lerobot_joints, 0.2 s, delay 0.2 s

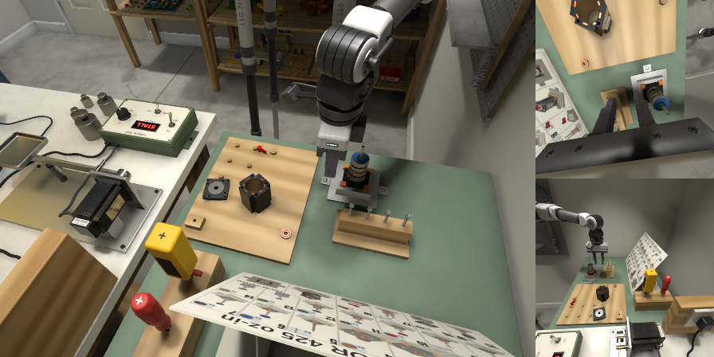R joints -77 104 93 101 77 85 67, 693 227 151, -1 1 -100, -100 -1 1, 31. Torso joints 638. Base. Camera 1103 255 612, -58 -23 -78, -29 96 -7
{"j1.pos": -77.3, "j2.pos": 103.8, "j3.pos": 93.2, "j4.pos": 101.2, "j5.pos": 77.1, "j6.pos": 85.0, "j7.pos": 66.5, "grip.pos": 28, "t1.pos": 637.9, "forward.pos": 0.0, "left.pos": 0.0, "turn_left.pos": 0.0}

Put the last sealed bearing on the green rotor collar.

{"j1.pos": -62.7, "j2.pos": 99.4, "j3.pos": 98.1, "j4.pos": 90.4, "j5.pos": 80.8, "j6.pos": 82.3, "j7.pos": 63.0, "grip.pos": 28, "t1.pos": 637.9, "forward.pos": -0.1, "left.pos": 0.1, "turn_left.pos": 0.0}
